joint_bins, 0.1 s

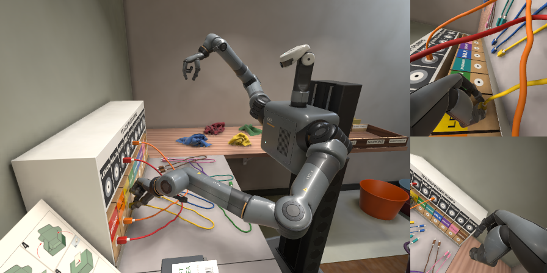R joints 98 126 -53 117 111 -84 27, 415 -397 487, 14 1 -99, 99 -8 13, 12, tips 17 26 124, 25 66 125, 6 44 75, -13 40 67. L joints 47 38 -47 91 53 -35 -41, 722 55 74, 68 -5 -73, -13 97 -19, 3, tips 14 -32 123, 24 -58 125, 6 -45 64, -14 -43 56. Torso joints 553. Base. Camera 654 765 567, -25 -91 -33, -96 27 1

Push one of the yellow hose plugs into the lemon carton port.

124 123 129 137 123 133 130 33 128 128 128 128 128 128 128 128 128 128 128 128 127 129 128 130 127 128 129 12 128 128 128 128 127 128 128 128 128 128 128 128 128 128 128 128
